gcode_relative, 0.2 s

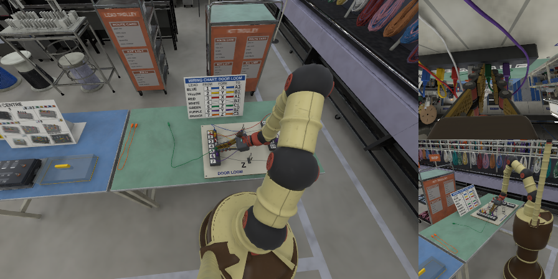R 479 7 72, 23 81 -54, -96 27 0, 12. Base. Head -13 57. Camera 46 173 895, 52 -12 -84, -22 -98 0

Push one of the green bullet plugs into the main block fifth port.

G91 G1 X0.0 Y0.0 Z-0.7 A-0.1 B-0.2 C0.0 S21.7
